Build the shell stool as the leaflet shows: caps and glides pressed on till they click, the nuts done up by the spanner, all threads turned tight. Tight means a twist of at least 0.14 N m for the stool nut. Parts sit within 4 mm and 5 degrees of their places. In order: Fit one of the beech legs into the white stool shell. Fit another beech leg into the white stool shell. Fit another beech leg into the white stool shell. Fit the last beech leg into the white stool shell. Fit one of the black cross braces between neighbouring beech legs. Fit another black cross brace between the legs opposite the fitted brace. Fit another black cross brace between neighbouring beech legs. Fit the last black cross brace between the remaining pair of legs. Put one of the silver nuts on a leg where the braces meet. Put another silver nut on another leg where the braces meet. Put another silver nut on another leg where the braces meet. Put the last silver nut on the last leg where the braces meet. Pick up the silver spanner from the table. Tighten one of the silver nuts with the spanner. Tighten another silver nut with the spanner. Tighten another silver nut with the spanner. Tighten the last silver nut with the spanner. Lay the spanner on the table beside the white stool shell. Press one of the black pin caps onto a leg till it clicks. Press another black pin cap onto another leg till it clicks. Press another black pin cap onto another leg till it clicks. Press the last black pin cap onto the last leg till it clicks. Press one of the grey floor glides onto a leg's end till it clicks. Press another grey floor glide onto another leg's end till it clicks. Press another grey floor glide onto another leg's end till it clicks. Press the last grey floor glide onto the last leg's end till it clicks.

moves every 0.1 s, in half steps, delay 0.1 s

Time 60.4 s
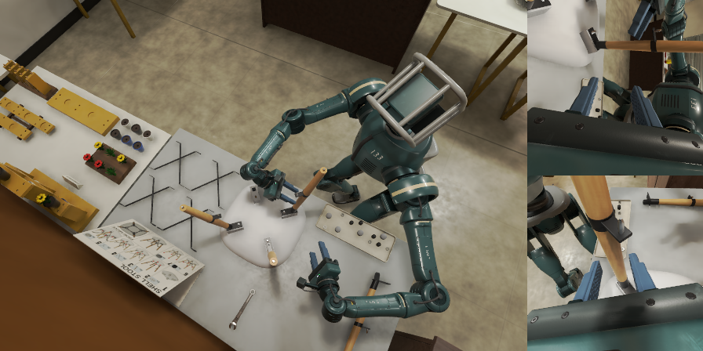C566 R516768344576559474476488404041e516748419 L534763286488556582530423557051e612742254

L537574416478466450500
L542572416478466450500
L544572417477466451500
L547572418477466451500
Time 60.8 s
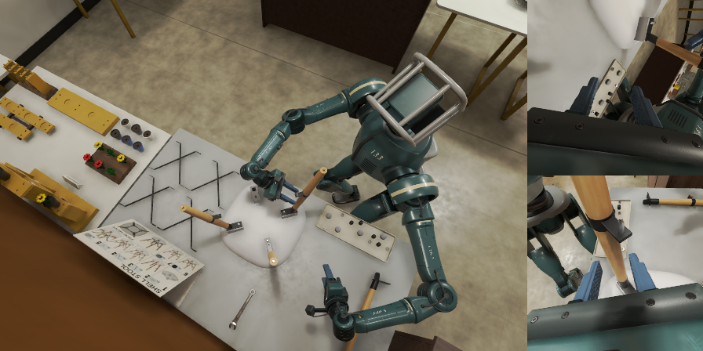C566 R516768344576559474476488404041e516748419 L541777270491571570490429570051e617742254

L552568417477464451500
L556568417476464454500
L560566419476464454500
L564562422476462454500
